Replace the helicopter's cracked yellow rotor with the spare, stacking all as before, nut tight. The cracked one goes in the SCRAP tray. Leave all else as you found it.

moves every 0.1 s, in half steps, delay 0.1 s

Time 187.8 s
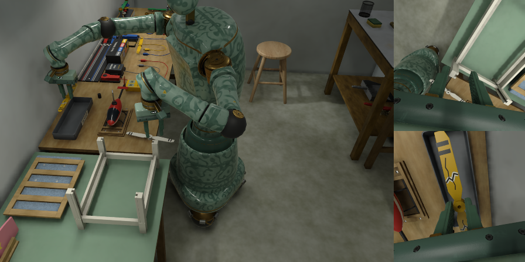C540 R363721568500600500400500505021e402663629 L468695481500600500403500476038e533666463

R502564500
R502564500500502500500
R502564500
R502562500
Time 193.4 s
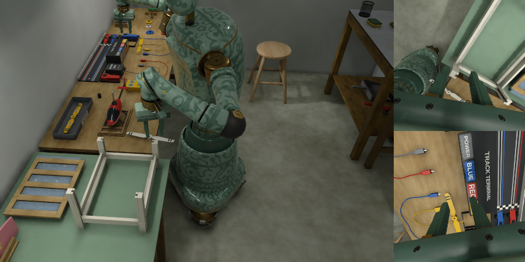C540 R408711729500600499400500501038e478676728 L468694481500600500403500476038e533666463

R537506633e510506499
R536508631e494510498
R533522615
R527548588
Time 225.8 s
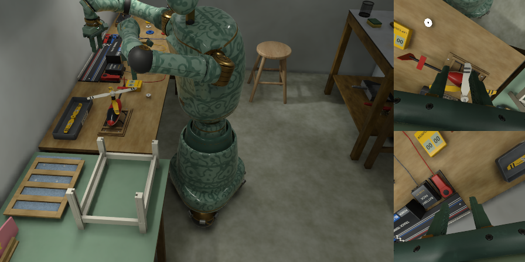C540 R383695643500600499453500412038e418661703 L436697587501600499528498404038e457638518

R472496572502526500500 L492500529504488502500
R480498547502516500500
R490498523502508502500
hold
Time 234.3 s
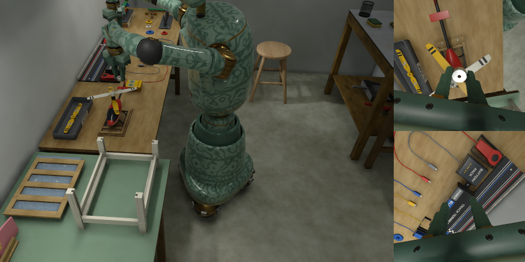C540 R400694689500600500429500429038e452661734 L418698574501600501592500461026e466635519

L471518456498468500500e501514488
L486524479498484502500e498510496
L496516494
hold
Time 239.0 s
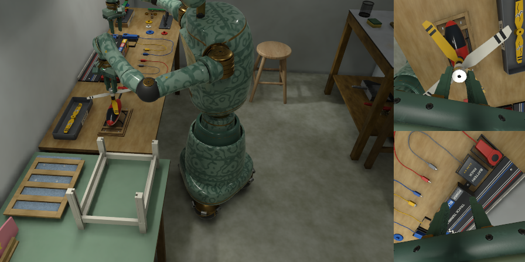C540 R400694689500600500429500429038e452661734 L414706567500600500429500570026e462672517

L502500502500608498500
L502500500500608498500
L500500500500608500500
L500500502500606500500
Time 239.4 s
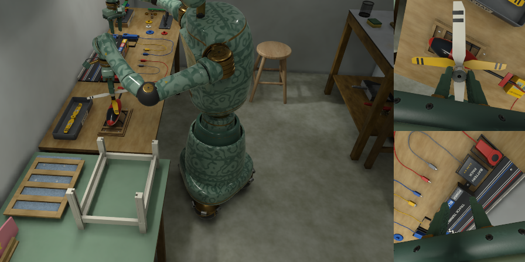C540 R400694689500600500429500429038e452661734 L414706567500600500505500600026e461679519

L502500502500608498500
L502502500500608498500
L502500500500606498500
L502500500500600500500
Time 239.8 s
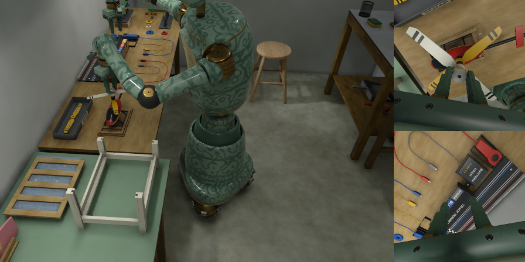C540 R400694689500600500429500429038e452661734 L414706568500600500577500564026e461683522

L502500500500562500500
L502500500500520500500
hold
hold
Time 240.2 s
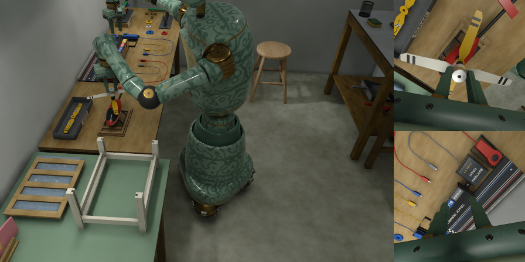C540 R400694689500600500429500429038e452661734 L414706568500600500591500540026e461683522

L502500500500476500514e500488494
L502500500500448500500
L502500500500420500500
L502500500500396500500
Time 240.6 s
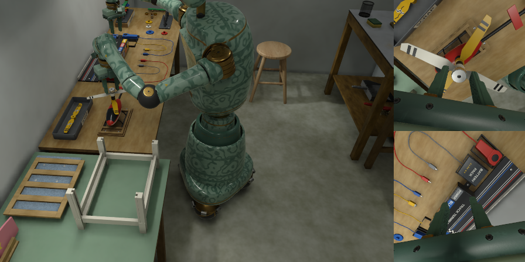C540 R400694689500600500429500429038e452661734 L414706568500600500570500571040e461680520

L500498500500386502500
L500496500500386502500
L502496500500386500500
L502498500500384500500
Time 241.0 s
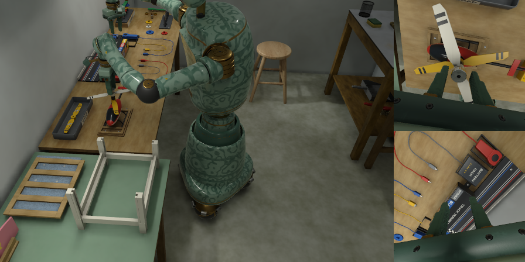C540 R400694689500600500429500429038e452661734 L414706568501600500490500599040e462670516

L502498500500384502500
L502498500500386502500
L502498500500386502500e504468494
L502498500500384502500
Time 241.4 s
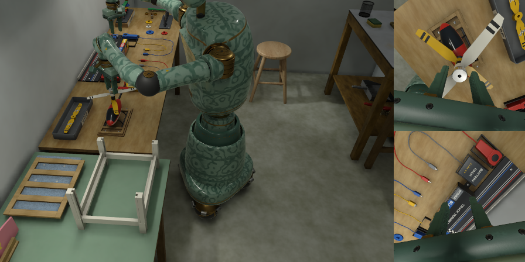C540 R400694689500600500429500429038e452661734 L414706568500600500416500555040e463661514

L500498500500384500500
L500498500500386500500
L502498500500384500500
L502498502500384502500
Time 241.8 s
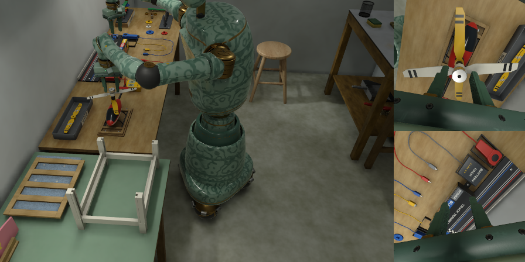C540 R400694689500600500429500429038e452661734 L414706567501600500405500469040e463652514

L502498502500384502500
L502498500500386500500
L502498500500384500500
L502498500500384500500
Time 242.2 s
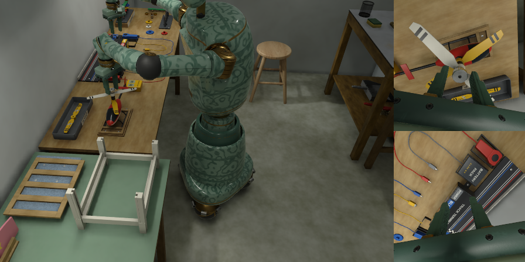C540 R400694689500600500429500429038e452661734 L414706568500600500465500406040e464643516

L502498500500386500500
L502498500500386502500
L502498500500384502500
L502498500500392500500
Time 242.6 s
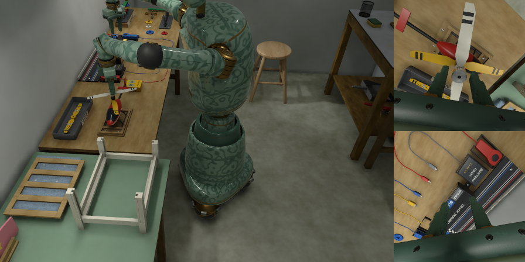C540 R400694689500600500429500429038e452661734 L414706567500600500551500414040e466635519

L502498500500434500500
L500498500500478500500
hold
hold
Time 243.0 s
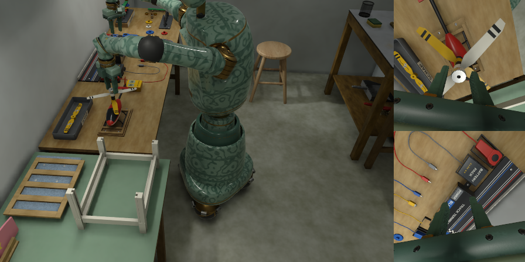C540 R400694689500600500429500429038e452661734 L414706567500600500574500433040e466632521

L502500500500506500480
L502498500500524500500
L502498500500548500500
L502500500500576500500
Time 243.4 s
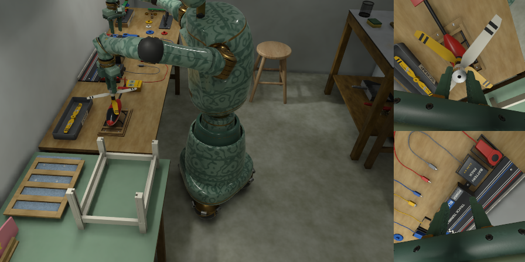C540 R400694689500600500429500429038e452661734 L414706567500600500560500420025e466634519

L502500500500596500500
L502502500502604500494
L502502500502606498500
L502500500500606498500
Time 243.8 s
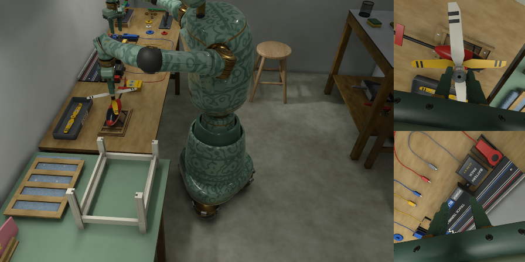C540 R400694689500600500429500429038e452661734 L414706567500600500487500401025e465642516

L500500500500606500500
L500500500502606500500
L502500500502606498500
L502502500500606498500
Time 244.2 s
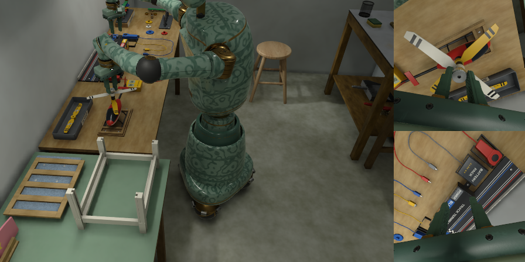C540 R400694689500600500429500429038e452661734 L414706567500600500419500442025e464650514

L500502500500606500500
L500502500500606498500
L500502500500606498500
L500502500502606500500
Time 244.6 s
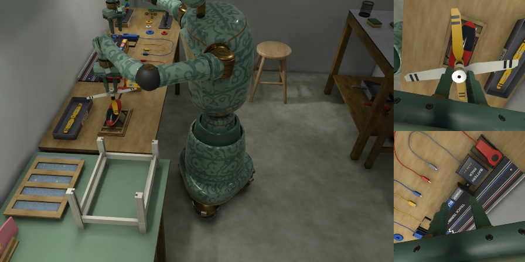C540 R400694689500600500429500429038e452661734 L414706567500600500402500520025e463658514

L500502500502606500500
L500500500500606498500
L500500502498606500500
L502500502500606500500
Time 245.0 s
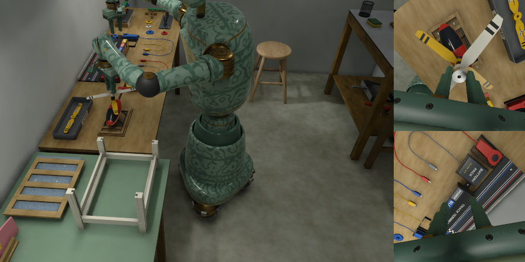C540 R400694689500600500429500429038e452661734 L413706567500600500447500585025e462666515

L502500502500606498500
L500500502500606498500
L500500502500606500500
L502500502500606500500
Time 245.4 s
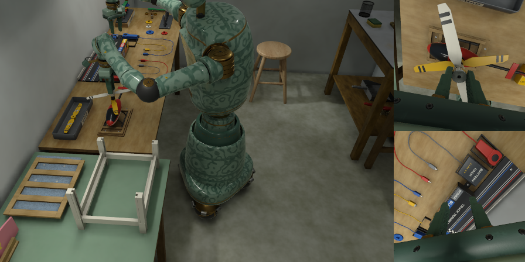C540 R400694689500600500429500429038e452661734 L413706567500600500526500597025e462673517

L502500502500606500500
L502500502500606498500
L502500502500598498500
L500500502500560500500
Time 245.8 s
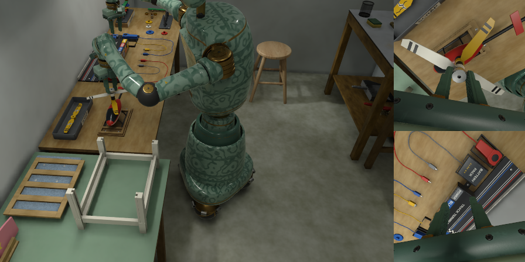C540 R400694689500600500429500429038e452661734 L414706567500600500587500549025e461679519

L500500500500520500500
hold
hold
L502500500500476500515
